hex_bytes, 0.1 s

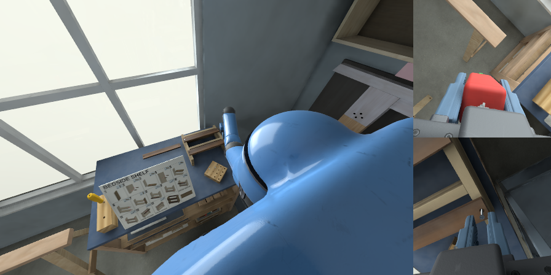R 140 760 687, 0 100 0, 99 0 12, 18. L -774 595 -58, -30 93 19, 54 0 84, 46. Base. Head -43 48. Camera 1759, 0 75 67, 100 0 0

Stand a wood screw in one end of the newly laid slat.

7E07C27EA81381D772CE78008008008008008009D3800800800800800
